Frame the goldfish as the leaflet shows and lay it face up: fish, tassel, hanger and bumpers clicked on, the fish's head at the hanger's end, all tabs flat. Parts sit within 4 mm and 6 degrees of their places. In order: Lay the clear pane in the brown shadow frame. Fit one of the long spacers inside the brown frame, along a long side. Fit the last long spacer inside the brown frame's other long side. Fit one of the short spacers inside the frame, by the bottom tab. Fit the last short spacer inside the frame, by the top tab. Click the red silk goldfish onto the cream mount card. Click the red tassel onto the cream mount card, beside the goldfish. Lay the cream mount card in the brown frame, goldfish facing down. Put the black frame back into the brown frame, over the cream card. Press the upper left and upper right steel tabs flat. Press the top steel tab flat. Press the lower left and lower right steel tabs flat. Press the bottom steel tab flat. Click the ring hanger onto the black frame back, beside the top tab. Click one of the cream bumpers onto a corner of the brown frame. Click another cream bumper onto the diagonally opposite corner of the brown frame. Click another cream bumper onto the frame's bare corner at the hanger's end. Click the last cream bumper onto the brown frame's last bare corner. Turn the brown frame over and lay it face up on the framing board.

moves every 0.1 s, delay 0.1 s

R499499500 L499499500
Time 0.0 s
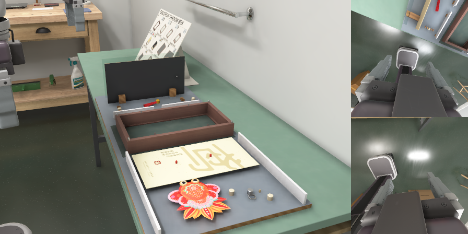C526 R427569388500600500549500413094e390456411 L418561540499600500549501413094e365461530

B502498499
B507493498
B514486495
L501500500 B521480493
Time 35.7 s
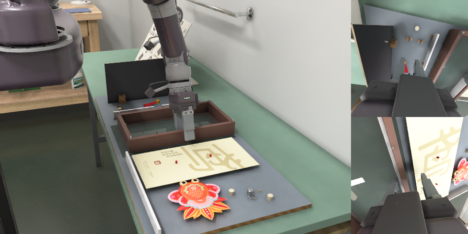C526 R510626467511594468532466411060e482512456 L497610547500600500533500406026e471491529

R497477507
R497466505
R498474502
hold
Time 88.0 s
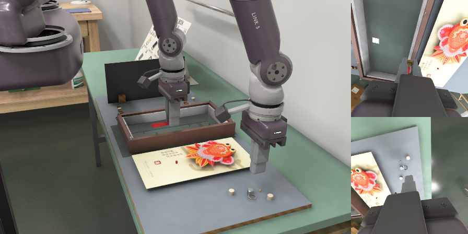C526 R546610405500600500533500406000e510493402 L499615469499600501538501408014e470494475

L508499444499502499500
L509501444499503499500
L509503446499503500500
L506508458
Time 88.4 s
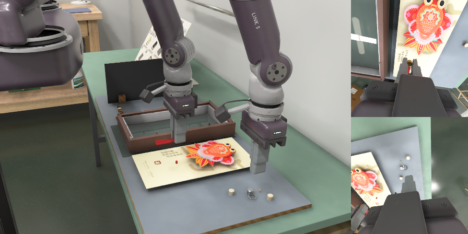C526 R546610404500600500533500406000e510493402 L504615442500600501534501406014e470500457

L503513472
L501509486
L500502496499501499500
hold
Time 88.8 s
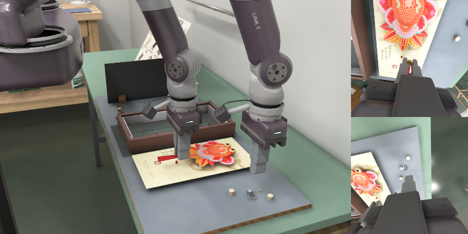C526 R546610405500600500533500406000e510493402 L505619435500600501534501406014e470505453

hold
R499499500 L499500500
hold
L499499500
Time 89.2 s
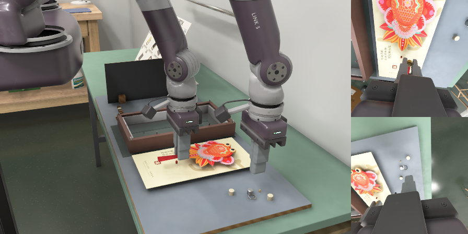C526 R546610404500600500533500406000e510493402 L505619435500600500533500406014e470505453

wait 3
L499499501
R499498502
hold
R498499501
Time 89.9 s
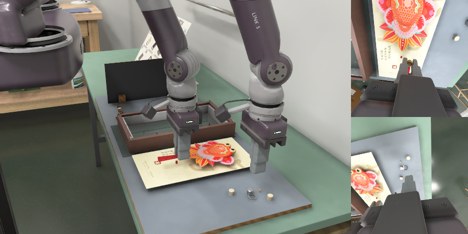C526 R546610405500600500533500406000e510493403 L505619435500600500533500406014e470505453

L498499501
hold
L497501504500499500500
L494506509
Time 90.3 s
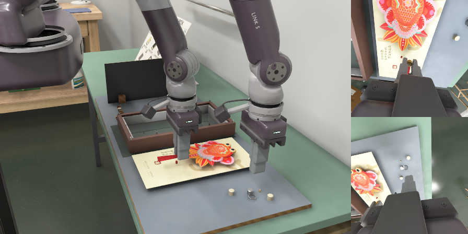C526 R546610405500600500533500406000e510493403 L504620435500600500534500406014e470505453

L492509513500498499500
L491510514
L493509511500499499500
L496507505
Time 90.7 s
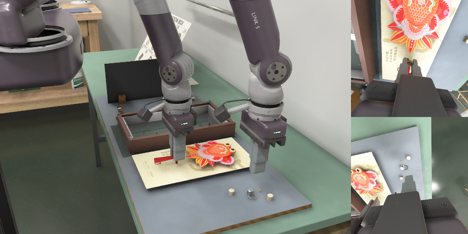C526 R546610405500600500533500406000e510493403 L502623440501600500535500406014e470506455

L498505501
L499505500
L499506500
L498508501
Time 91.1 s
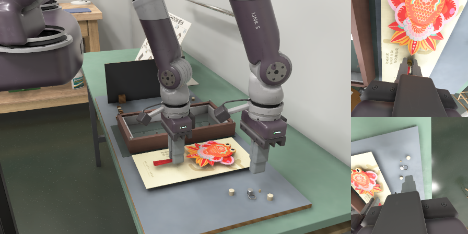C526 R546610405500600500533500406000e510493403 L501626440501600500536500407014e470508455

L499506501
hold
L499502501
L499499501
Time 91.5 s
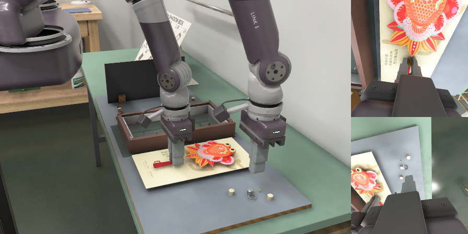C526 R546610405500600500533500406000e510493403 L501627440501600500536500407014e470510455

L499495501
L499491501
L498491501
hold
